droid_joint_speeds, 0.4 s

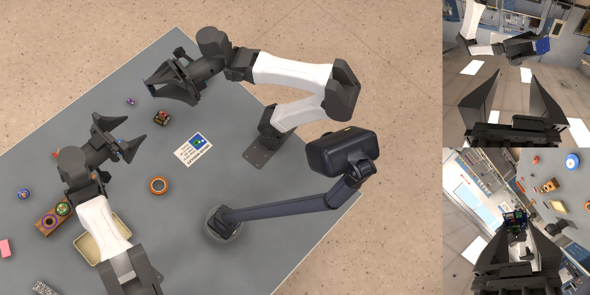R joints 18 -30 139 4 38 -83, 345 -95 224, 30 92 -24, -47 -8 -88, 41. L joints 22 -16 138 -41 17 7, 288 33 255, -8 -100 5, 100 -8 2, 62. Camera -115 433 1422, 17 -39 -90, -77 -63 13

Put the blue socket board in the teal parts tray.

[-0.22, 0.38, -0.48, 0.72, 0.42, 0.68, 0.59, -0.02, 0.00, 0.01, -0.01, -0.02, 0.01, 0.17]
